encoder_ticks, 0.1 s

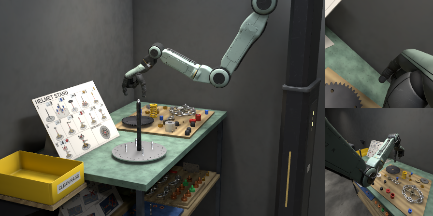R joints -16 23 94 -8 -79 4, 698 160 168, 2 -8 -100, 99 16 1, 56, tips 20 3 149, 20 104 150, 8 53 90, -13 48 80. Torso joints 777. Camera -607 2163 763, 48 -84 -27, -87 -49 0
1869,2304,3114,1957,1147,2091,56,20,3,149,20,104,150,8,53,90,-13,48,80,777

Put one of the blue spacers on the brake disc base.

1916,2280,3068,1997,1243,1998,41,20,14,149,20,93,150,8,53,89,-13,48,81,777
